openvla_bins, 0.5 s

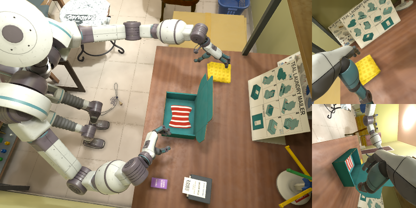R 53 185 937, 73 10 68, -9 -97 24, 50, tips 22 23 153, 30 93 155, 5 93 155. L 357 -258 1217, 4 43 90, -97 -19 13, 119, tips 21 42 132, 30 -157 133, 5 -157 134. Base. Camera 1881, -3 -42 -91

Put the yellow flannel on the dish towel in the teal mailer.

128 128 128 128 128 128 108 128 128 128 128 128 128 128 128 128 188 140 171 128 125 121 255 128 128 128 128 128 128 128 128 128 128 128 128
